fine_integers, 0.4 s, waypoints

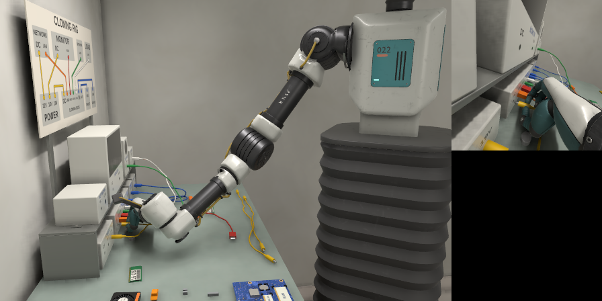R 274 -678 21, -1 -59 -81, -76 -53 39, 0, tips 18 35 106, 19 55 108, 7 45 62, -10 43 56, -22 42 51. Base. Camera 1030 65 470, -86 -46 -21, -47 88 0
27378,-67839,2065,23158,-10624,3310,17,1800,3478,10645,1908,5504,10814,672,4486,6241,-975,4268,5592,-2188,4176,5093,0,0,0

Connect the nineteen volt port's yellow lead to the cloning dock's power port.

27678,-68310,2114,23158,-10625,3314,13,1897,4030,10407,2003,4990,10602,671,4462,6307,-984,4291,5580,-2156,4177,5090,11,1,5
